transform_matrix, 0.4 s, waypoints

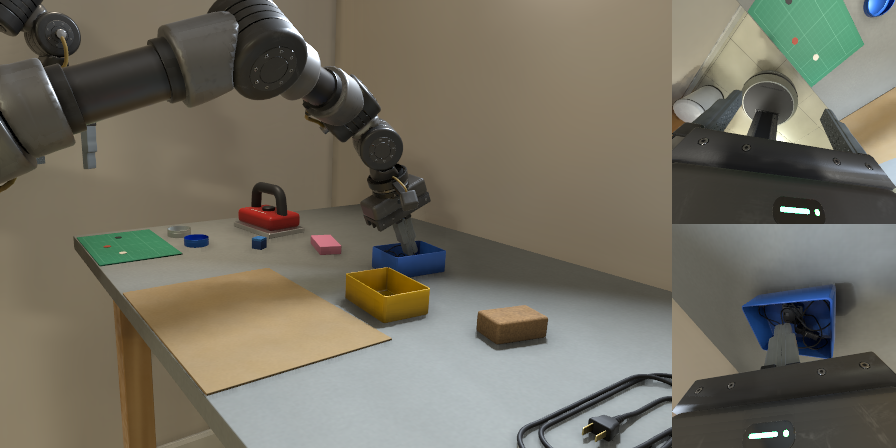R 670 -623 892, 36 -22 -91, -68 60 -42, 0. L 455 -41 1033, 0 0 -100, 0 -100 0, 110. Camera -254 -838 1153, 91 35 -23, 37 -93 3
right matrix: -0.638 -0.680 0.361 0.670 -0.767 0.602 -0.222 -0.623 -0.067 -0.419 -0.906 0.892; gripper: 0.000
left matrix: 1.000 0.000 -0.001 0.455 0.000 -1.000 0.001 -0.041 -0.001 -0.001 -1.000 1.033; gripper: 0.110

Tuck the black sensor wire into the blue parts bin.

right matrix: -0.927 0.084 0.365 0.670 0.002 0.976 -0.220 -0.623 -0.375 -0.203 -0.905 0.891
left matrix: 1.000 0.000 -0.001 0.455 0.000 -1.000 0.000 -0.041 -0.001 0.000 -1.000 1.033
